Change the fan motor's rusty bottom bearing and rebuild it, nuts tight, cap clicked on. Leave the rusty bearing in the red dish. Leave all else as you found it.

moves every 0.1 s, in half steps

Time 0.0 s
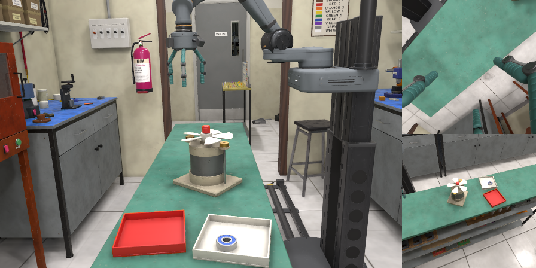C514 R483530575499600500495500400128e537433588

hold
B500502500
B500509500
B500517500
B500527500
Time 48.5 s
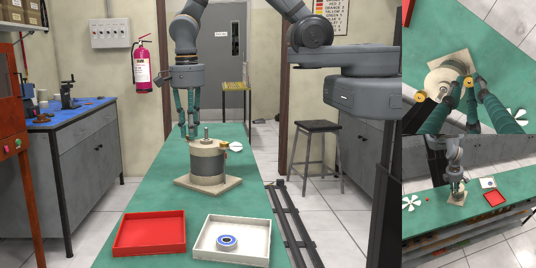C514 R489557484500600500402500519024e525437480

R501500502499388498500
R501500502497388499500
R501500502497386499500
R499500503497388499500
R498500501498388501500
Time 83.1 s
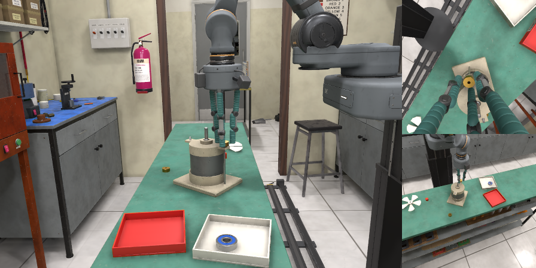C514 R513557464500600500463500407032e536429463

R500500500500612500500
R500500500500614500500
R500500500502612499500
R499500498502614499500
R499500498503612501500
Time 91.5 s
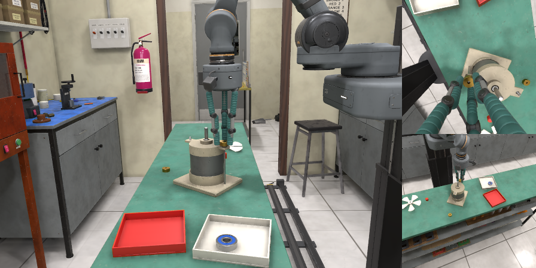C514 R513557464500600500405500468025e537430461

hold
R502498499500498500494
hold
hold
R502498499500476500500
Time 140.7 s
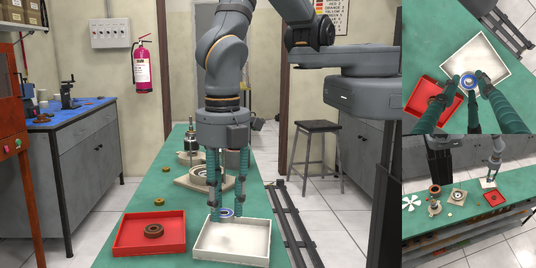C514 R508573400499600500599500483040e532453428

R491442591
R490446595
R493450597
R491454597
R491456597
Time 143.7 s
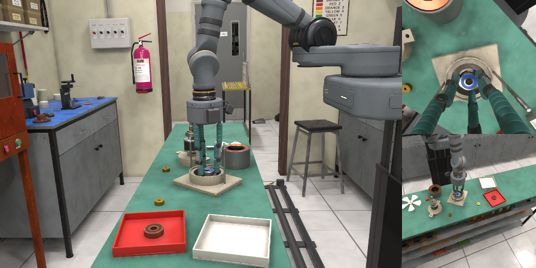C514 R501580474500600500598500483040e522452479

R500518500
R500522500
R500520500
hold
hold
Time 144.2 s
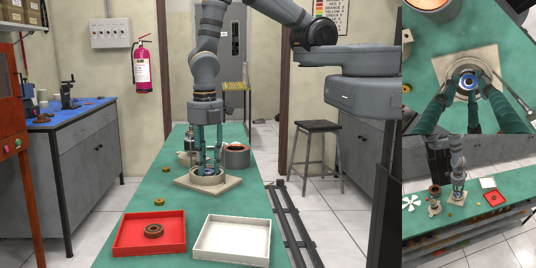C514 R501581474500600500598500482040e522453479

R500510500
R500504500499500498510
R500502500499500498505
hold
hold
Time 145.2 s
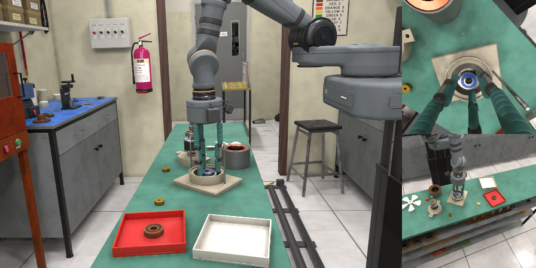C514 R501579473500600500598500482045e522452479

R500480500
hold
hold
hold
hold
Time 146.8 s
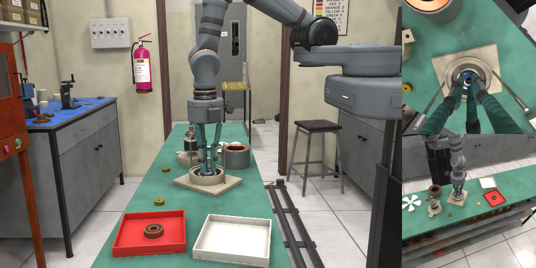C514 R501580473499600500598501482020e522452479

R498488501
R498452501
R502414499
R504398501
R503400501500500500540
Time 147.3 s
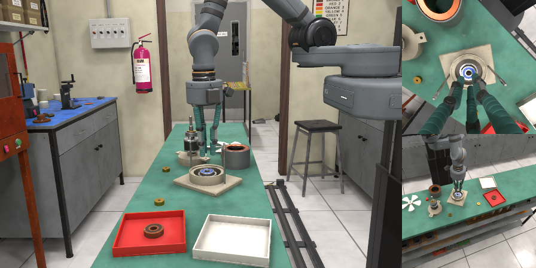C514 R501565473500600500598500483020e531441481

R503416510500500500540
R513432521501500497540
R531446545501500497540
R544458568500500500540
R553478582500498500540
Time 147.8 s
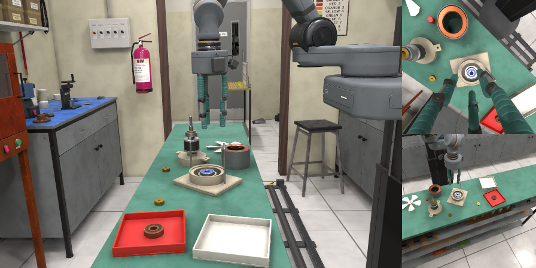C514 R506547482499600500598501483052e546430489

R557496587499498498540
R556516585499498498540
R553532582502498499540
R548548573502498499533
R540562561
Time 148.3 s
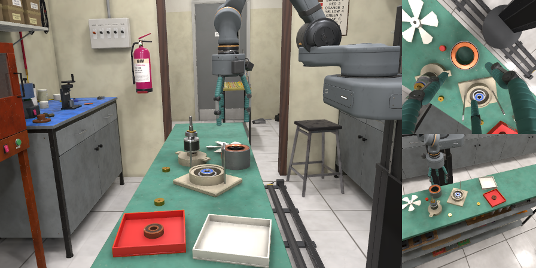C514 R521553504500600500599500485097e552429503

R529576545
R520580531500498500500
R512568517
R504546507
R500524500
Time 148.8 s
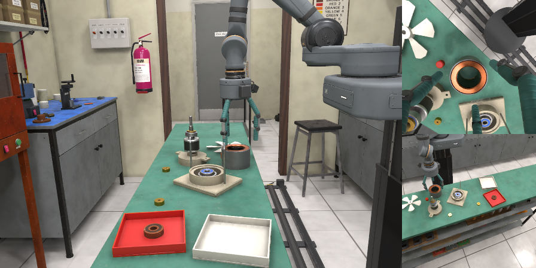C514 R526571512500600500599500486112e541440510

hold
hold
hold
R498520501
R498540501
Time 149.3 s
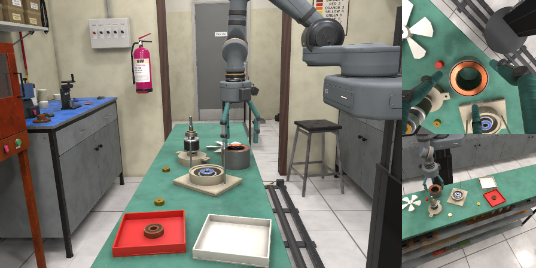C514 R525573512500600500599500486112e538442510

R498546501
R500540500
R500522500
R500506500
R500500500
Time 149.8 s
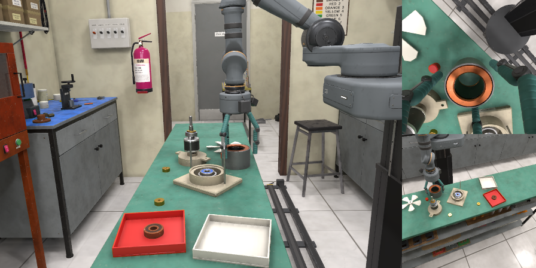C514 R525581512500600500599500486112e533449511

R500500500500500500473
hold
hold
hold
hold
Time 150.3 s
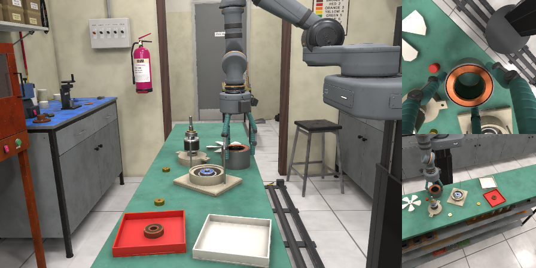C514 R525581512500600500599500486095e533449511

hold
hold
hold
hold
hold
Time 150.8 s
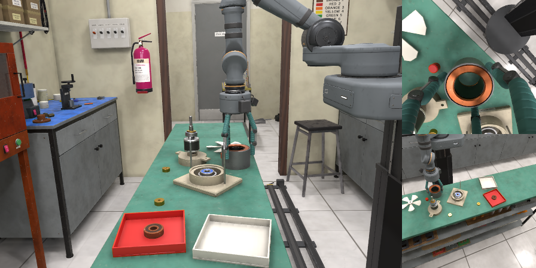C514 R525581512500600500599500486094e533449511

hold
hold
R500482500
R499462498
R496430495
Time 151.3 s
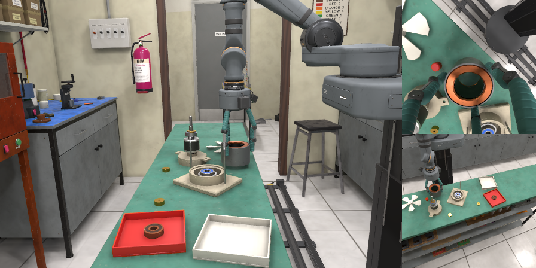C514 R525577512500600500599500486094e535446511

R497400490
R491390484
R484396476
R473406462
R465416450
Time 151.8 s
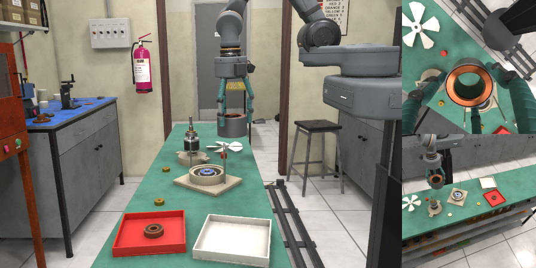C514 R521551505501600500599499486094e552429504

R459430437
R454444426
R447460418
R444478415
R446498416501500502500
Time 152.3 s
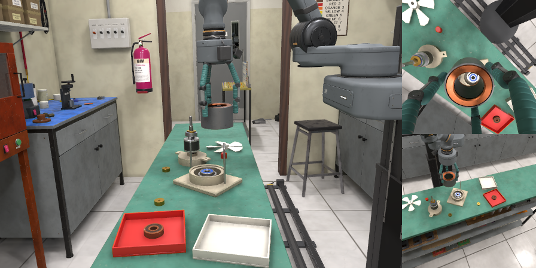C514 R508541484501600500599500486094e551426492

R452512421
R464524440e453528464
R478530465
R492532488
R500528500
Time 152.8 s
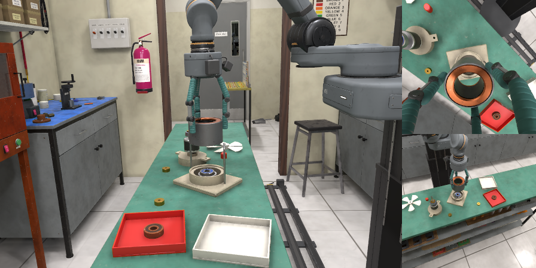C514 R500550473500600500599500486094e540432483

R503514501
hold
hold
hold
R503492501
hold
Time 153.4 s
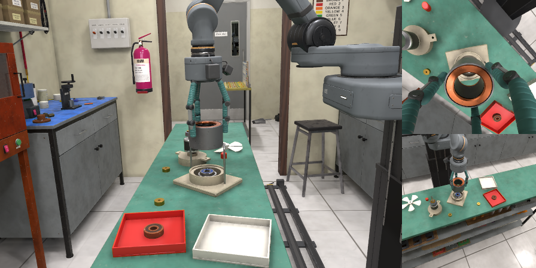C514 R500552473500600500599500486094e538433483

R503492501
R504492501
hold
hold
hold
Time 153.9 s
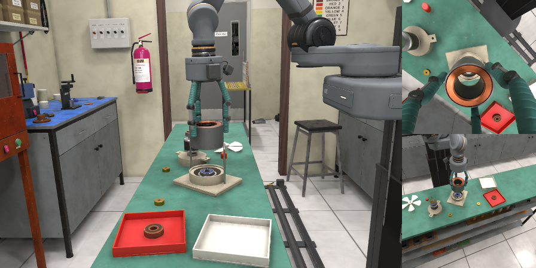C514 R501552473500600500599500486094e539433483

R501512502
R501536502
R501558502
R500564500
R503556501
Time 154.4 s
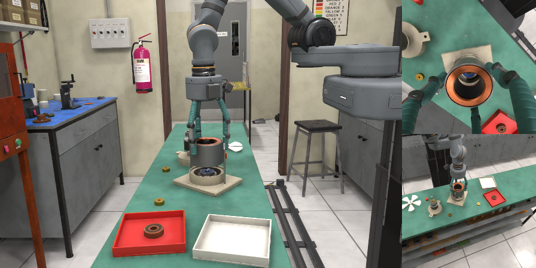C514 R500566474500600500599500486094e531440481

R503538501
R503522501
R502512499
R502502499
R502496499
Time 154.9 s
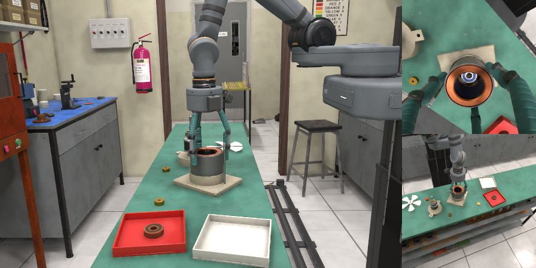C514 R501572474500600500599500486094e526445480

hold
hold
R500492500500500500500
hold
hold
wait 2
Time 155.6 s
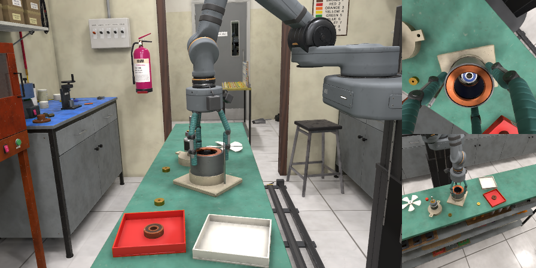C514 R501572474500600500599500486094e526445480

R502500499500500500512
hold
hold
hold
hold
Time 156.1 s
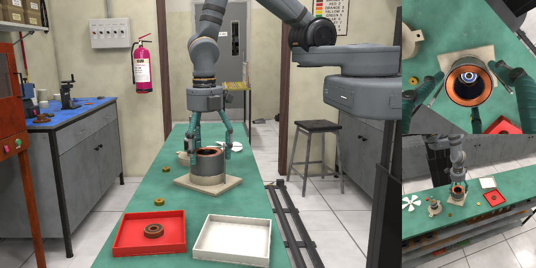C514 R501572474500600500599500486106e526445480

hold
R500482500
R500460500
R501434502
R501418504502500499460
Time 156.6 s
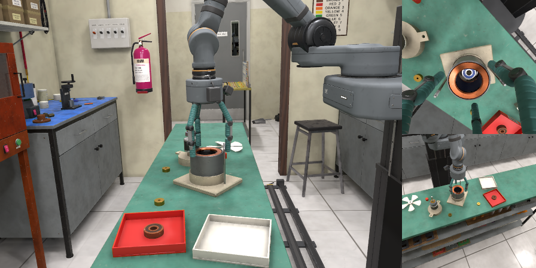C514 R501564474499600500599500486106e531440482

R499420511502500499460
R493432525499500498460
R486448555499498498460
R480458582499498498460
R479468599500498500460
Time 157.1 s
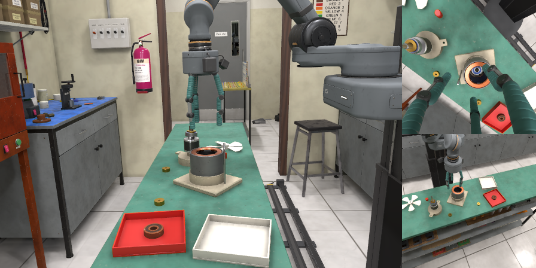C514 R498547485500600500599500487075e540432490

R477478601500498500460
R476486604502498499462
R474492603502498499500
R473498601
R476502598500498500500
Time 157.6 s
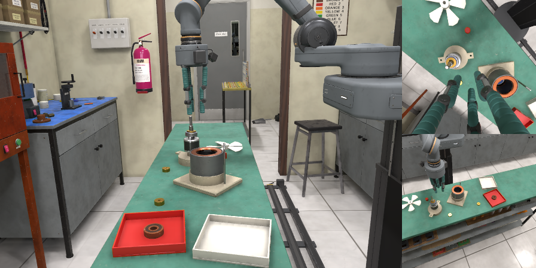C514 R492543512500600500599500489030e539435505

R484508574
R488510550
R494506521
R497502505503500501500
hold
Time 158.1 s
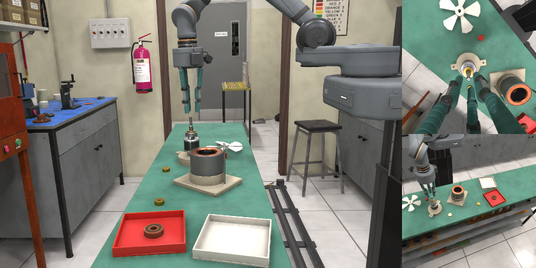C514 R489545524500600500599500489028e536439511

hold
hold
hold
R497500499
hold
hold
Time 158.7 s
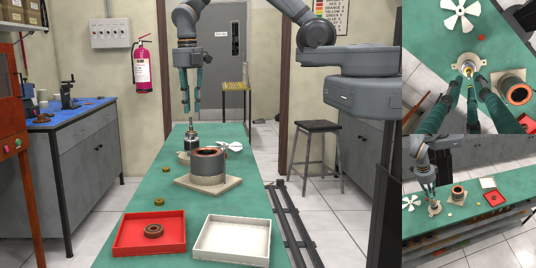C514 R489545524500600500599500489028e536439511

hold
R499516498
R499532498
R500544500
R500548500
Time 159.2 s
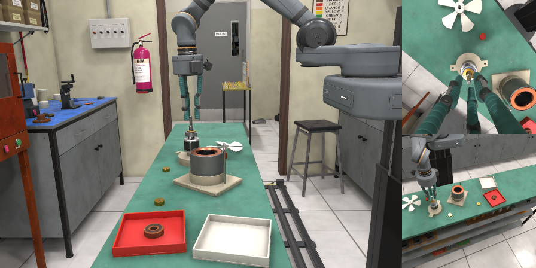C514 R488552524500600500599500489028e534441512

R500540500
R500526500
R500512500
hold
hold
R500500500500500500472
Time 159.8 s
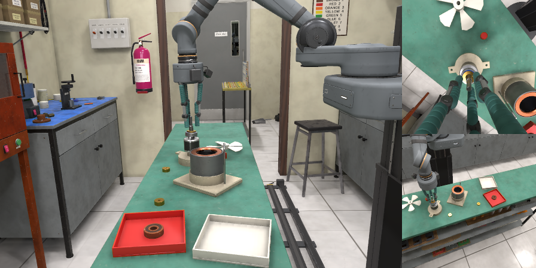C514 R488557524500600500599500489028e531444512

hold
hold
hold
hold
R500500500
